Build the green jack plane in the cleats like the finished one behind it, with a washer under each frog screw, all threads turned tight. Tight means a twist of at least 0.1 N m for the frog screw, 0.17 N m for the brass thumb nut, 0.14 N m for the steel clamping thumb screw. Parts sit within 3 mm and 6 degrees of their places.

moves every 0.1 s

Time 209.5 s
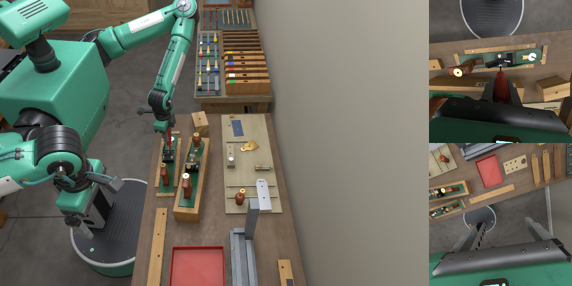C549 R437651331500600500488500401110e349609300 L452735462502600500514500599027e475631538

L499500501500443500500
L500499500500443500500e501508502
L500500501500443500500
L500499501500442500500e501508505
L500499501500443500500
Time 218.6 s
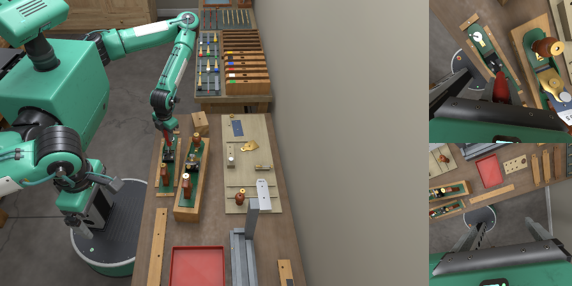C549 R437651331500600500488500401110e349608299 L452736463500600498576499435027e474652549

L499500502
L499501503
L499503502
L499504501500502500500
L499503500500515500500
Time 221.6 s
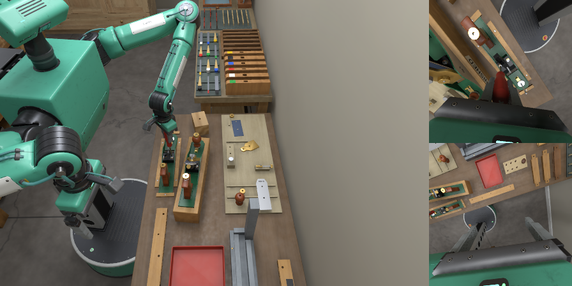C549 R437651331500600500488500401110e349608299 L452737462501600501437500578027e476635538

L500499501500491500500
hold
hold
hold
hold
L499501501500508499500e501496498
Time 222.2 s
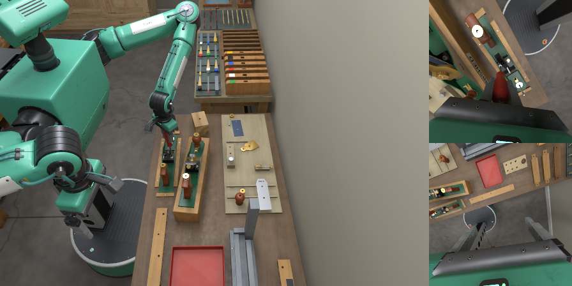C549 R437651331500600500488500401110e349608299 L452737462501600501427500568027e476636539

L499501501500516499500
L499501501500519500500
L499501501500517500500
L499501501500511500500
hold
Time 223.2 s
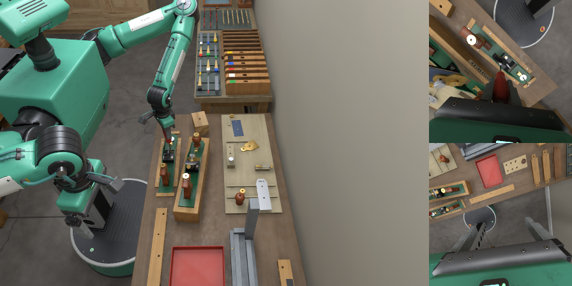C549 R437651331500600500488500401110e349608299 L452728462502600501444500583027e474629539

L496481501499467500500e495489506
L496493501499457500500e499499503
L495500502500453500500e501501500
L495500502500451500500e501502501
L494499501499451500500e500502501
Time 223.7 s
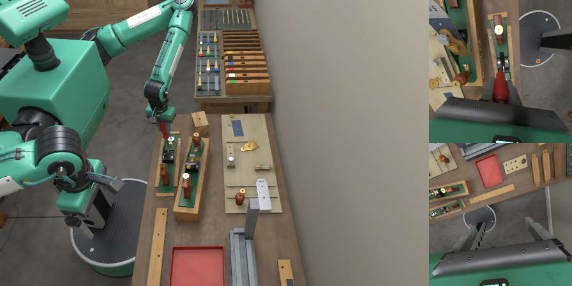C549 R437651331500600500488500401110e349608299 L450724462501600501402501520027e473626541

L494499501499451501500e500502502
L495499501499451501500e500503501
L495500501499451500500e501503501
L495500502500451500500e501503501
L495499501500450501500e500503500
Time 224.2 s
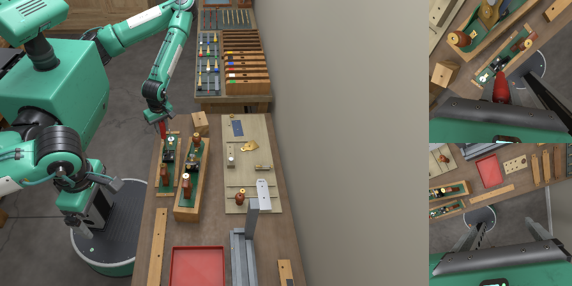C549 R437651331500600500488500401110e349608299 L448724462500600500425500434027e473627541

L495499501500451501500e500503501
L494500501500451500500e501504500
L494500502500450500500e501504501
L495501502500451500500e501505501
L495501502500451501500e501505502
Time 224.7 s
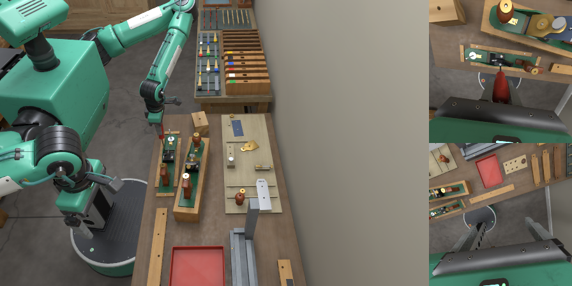C549 R437651331500600500488500401110e349608299 L445724463500600500507500400027e473629541

L495502501500453501500e502506503
L496506501500460500500e503508501
L497511501500471500500e503510498
L497513501499484500500
L498513501
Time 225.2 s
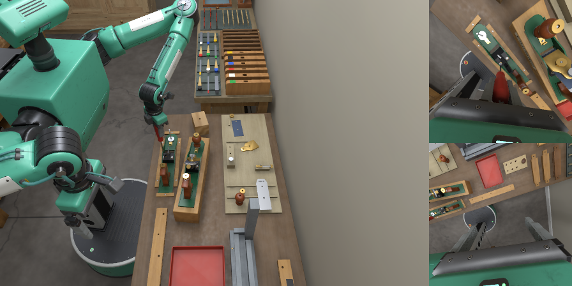C549 R437651331500600500488500401110e349608299 L444729463499600499565500424027e475634541

L499508501500499500500
hold
hold
hold
hold
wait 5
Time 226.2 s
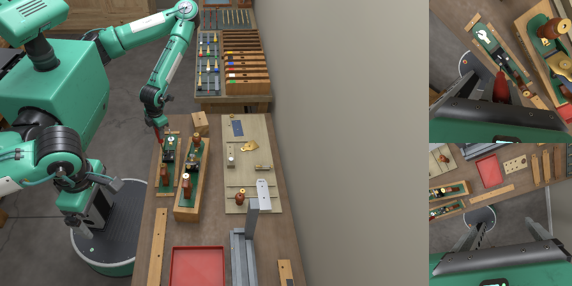C549 R437651331500600500488500401110e349608300 L444731463499600499565500424027e475635541

L499504501
L499508502500500499500
L499509502
L499506501
L499503501
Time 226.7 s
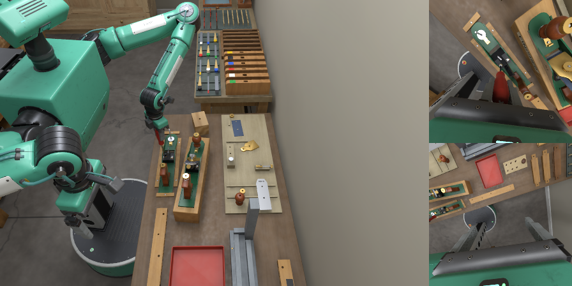C549 R437651331500600500488500401110e349608300 L444734463500600499565499424027e476638540

hold
hold
hold
L499501500
L499503500
L499504501
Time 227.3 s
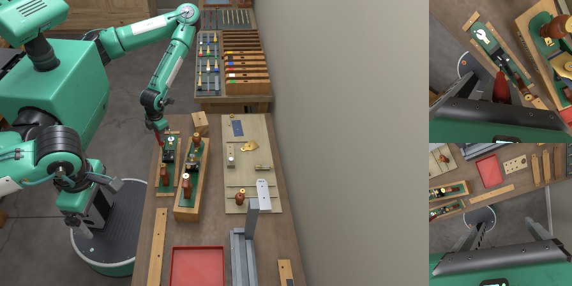C549 R437651331500600500488500401110e349608300 L444735463500600499565499424027e476639539

L500503501
L499502501
L499501501
hold
hold
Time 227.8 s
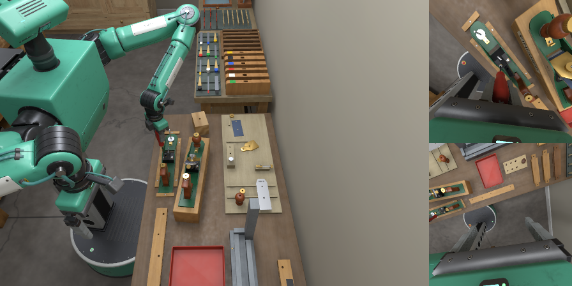C549 R437651331500600500488500401110e349608300 L443736463500600499565499424027e477640539

L500502501499524500500e500493497
L500502500499548500500
L499502500500557499500
L499502500500558499500e501487488
L500502500500558500500
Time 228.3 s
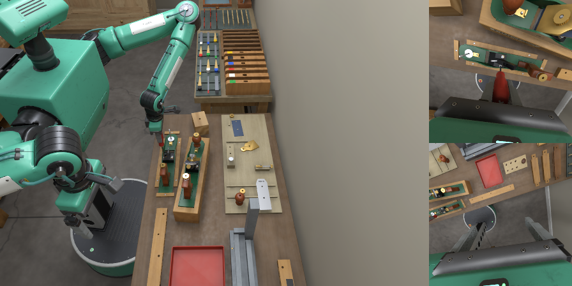C549 R437651331500600500488500401110e349608299 L444736462500600500494500400027e477634535

L499502500500558500500e500488488
L499502500499557499500
L498502500499558500500e499488488
L499502500499558500500
L498502500499558500500
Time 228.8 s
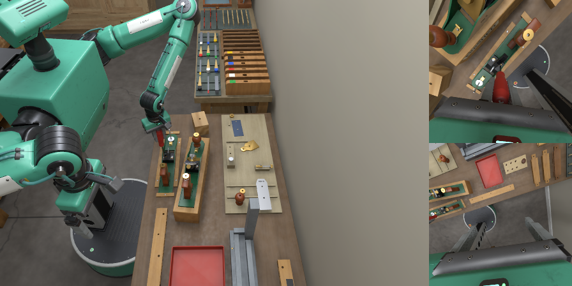C549 R437651331500600500488500401110e349608300 L444736462500600501409500458027e476626529

L498502500499558500500e501504499
L498502501499558500500
L498502501499557500500
L498502501499558500500e501505502
L498502501500559500500
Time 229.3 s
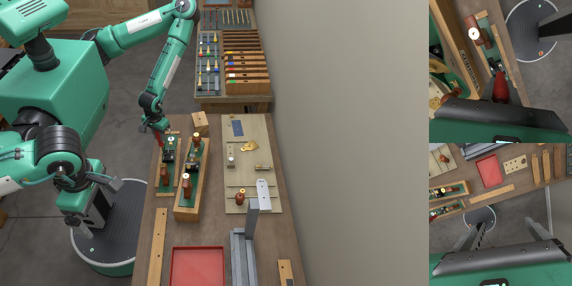C549 R436651331500600500488500401110e349608300 L443736462502600501420501559027e476625527

L499502501499555500500
L499502502499542500500e500505504
L498502501499528500500e502513509
L499502501499521500500
L499502501499520500500
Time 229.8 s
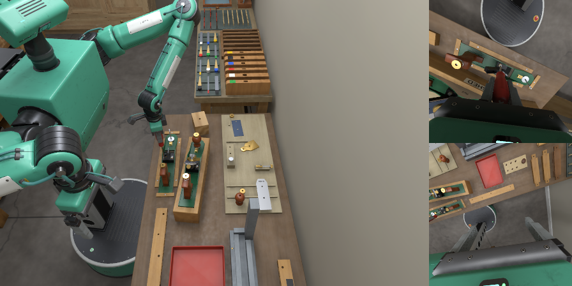C549 R437651331500600500488500401110e349608299 L443736462502600500477500597027e476626528

L499502501500519500500
L499502501500522500500
L499502501500535500500e502509507
L499502502499550500500
L499502502499557500500e501508508
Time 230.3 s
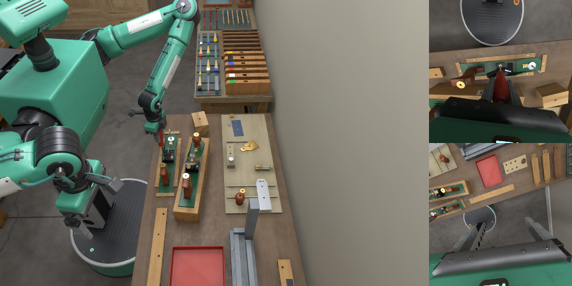C549 R437651331500600500488500401110e349608299 L443736462502600499535500594027e476626529

L499503502500558500500e501506505
L499503501500558500500e501505504
L500503501500558500500e501505506
L500503501500558500500
L500503502500554500500
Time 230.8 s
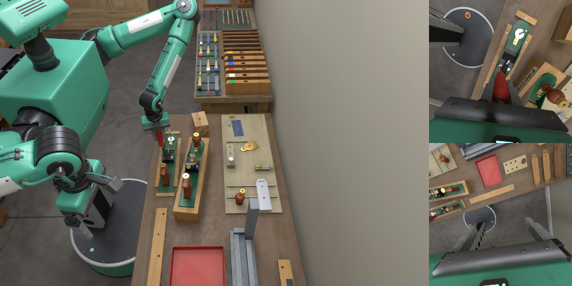C549 R437651331500600500488500401110e349608299 L443736463501600499599499514027e476627530

L500503502499535500500
hold
L499503501
hold
L499502501
L499499501
